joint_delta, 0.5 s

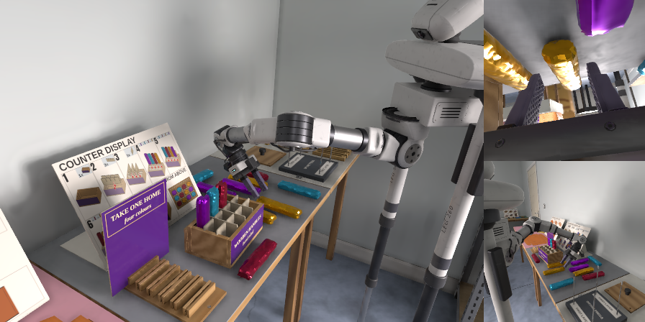R joints -17 105 113 91 55 105 -28, 629 -134 53, -52 42 -74, -62 -78 0, 51. Torso joints 585. Base. Camera 819 915 633, -11 -91 -40, -99 10 3

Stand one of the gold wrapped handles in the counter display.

R497490508508511487498500 B500500500
